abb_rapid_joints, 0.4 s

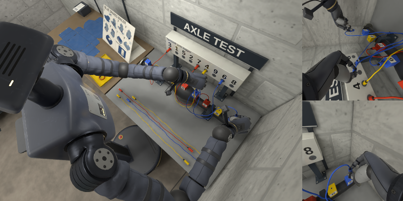R joints 33 43 -41 88 23 -44 81, 669 -274 228, 37 43 -82, 85 -51 12, 3, tips 15 34 124, 16 58 125, 7 45 62, -10 43 56, -22 42 51. L joints 37 6 -49 93 3 -63 -29, 623 -32 281, 68 29 -67, -38 92 1, 2, tips 15 -36 124, 16 -59 125, 7 -46 63, -10 -43 56, -22 -42 50. Torso joints 914. Base. Camera 270 -334 1027, 7 42 -91, 88 -46 -14
T_ROB_R: MoveAbsJ [33.3,43.4,-41.1,88.4,22.9,-43.7,80.6], vmax, fine, tool0;
T_ROB_R: g_MoveTo 2.9;
T_ROB_R: Set_thumb [14.9,33.8,123.9];
T_ROB_R: Set_index [15.8,58.5,125.0];
T_ROB_R: Set_middle [6.7,44.9,62.3];
T_ROB_R: Set_ring [-9.8,42.6,55.9];
T_ROB_R: Set_little [-22.0,41.7,50.7];
T_ROB_L: MoveAbsJ [37.2,5.9,-48.6,93.3,3.4,-63.1,-28.9], vmax, fine, tool0;
T_ROB_L: g_MoveTo 1.6;
T_ROB_L: Set_thumb [15.2,-35.5,123.5];
T_ROB_L: Set_index [15.8,-58.8,124.7];
T_ROB_L: Set_middle [6.9,-45.5,62.5];
T_ROB_L: Set_ring [-10.0,-43.5,55.5];
T_ROB_L: Set_little [-22.0,-42.1,50.4];
Set_torso [914.3];
Set_base [0.0,0.0,0.0];

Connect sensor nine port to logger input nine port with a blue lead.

T_ROB_R: MoveAbsJ [31.4,38.0,-40.1,77.5,21.3,-33.2,85.7], vmax, fine, tool0;
T_ROB_R: g_MoveTo 0.0;
T_ROB_R: Set_thumb [15.9,41.8,121.9];
T_ROB_R: Set_index [16.9,51.4,122.8];
T_ROB_R: Set_middle [6.6,44.9,62.2];
T_ROB_R: Set_ring [-10.0,42.1,56.1];
T_ROB_R: Set_little [-21.6,41.4,50.9];
T_ROB_L: MoveAbsJ [41.7,6.1,-49.7,76.1,14.6,-45.7,-37.9], vmax, fine, tool0;
T_ROB_L: g_MoveTo 0.0;
T_ROB_L: Set_thumb [17.1,-52.3,116.6];
T_ROB_L: Set_index [18.7,-42.1,117.9];
T_ROB_L: Set_middle [6.9,-44.8,63.3];
T_ROB_L: Set_ring [-10.1,-43.7,55.4];
T_ROB_L: Set_little [-21.6,-42.1,50.4];
